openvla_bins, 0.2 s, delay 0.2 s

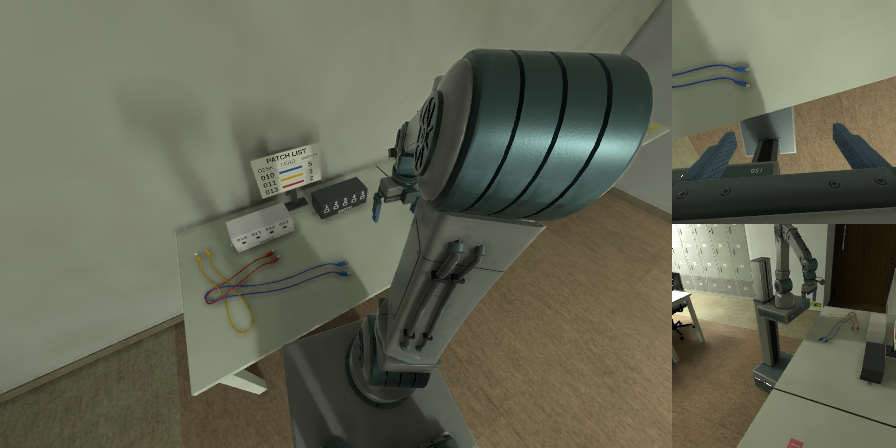R 170 -32 646, 0 65 76, 96 -22 19, 110. Base. Camera 813, 0 -65 -76

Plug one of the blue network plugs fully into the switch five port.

129 128 128 128 128 128 255 139 128 142
